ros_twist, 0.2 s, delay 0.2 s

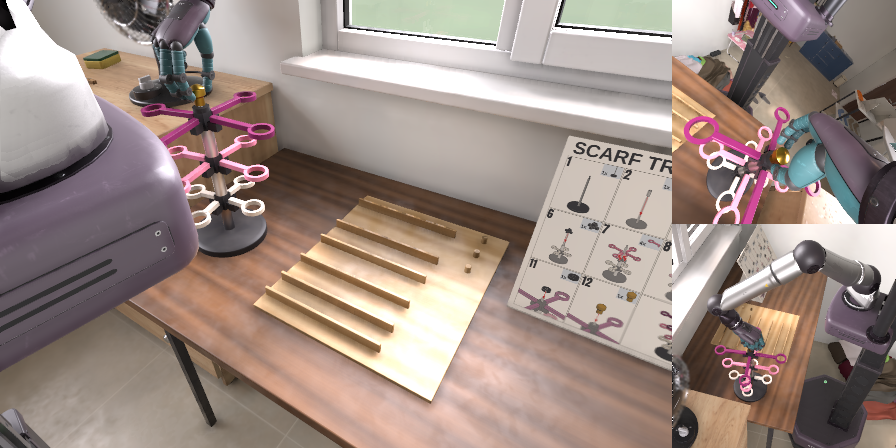R 375 345 325, 0 0 -100, -97 -25 0, 31, tips 15 24 124, 24 70 125, 7 70 125, -10 40 66, -21 39 59. Base. Camera 51 -325 563, 55 57 -61, 70 -71 -3

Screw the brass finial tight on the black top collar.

twist: {linear: {x: 0.000, y: 0.000, z: 0.000}, angular: {x: 0.00, y: 0.00, z: 0.00}}
gripper: {position: 0.023}
thumb: {thumb_x: 0.000, thumb_y: -0.021, thumb_z: 0.001}
index: {index_x: 0.000, index_y: -0.014, index_z: 0.000}
middle: {middle_x: 0.000, middle_y: -0.017, middle_z: 0.000}
ring: {ring_x: 0.000, ring_y: 0.000, ring_z: 0.000}
little: {little_x: 0.000, little_y: 0.000, little_z: 0.000}
cmd_vel: {linear: {x: 0.000, y: 0.000}, angular: {z: 0.00}}
